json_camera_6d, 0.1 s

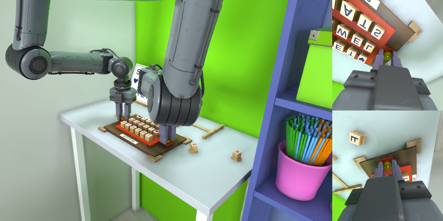R 4 99 915, -4 92 40, -76 23 -61, 25. L -175 26 1062, -4 91 40, -95 -16 26, 25. Base. Camera 495, 4 -92 -40
{"right": {"position": [0.004, 0.099, 0.915], "rotation": [0.649, 0.329, -0.686, -0.759, 0.229, -0.609], "gripper": 0.025}, "left": {"position": [-0.175, 0.026, 1.062], "rotation": [-0.301, 0.372, -0.878, -0.953, -0.156, 0.260], "gripper": 0.025}, "base": [0.000, 0.000, 0.000]}

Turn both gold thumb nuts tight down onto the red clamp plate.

{"right": {"position": [0.004, 0.098, 0.916], "rotation": [0.642, 0.331, -0.692, -0.766, 0.227, -0.602], "gripper": 0.040}, "left": {"position": [-0.174, 0.026, 1.063], "rotation": [-0.308, 0.371, -0.876, -0.951, -0.159, 0.267], "gripper": 0.040}, "base": [0.000, 0.000, 0.000]}
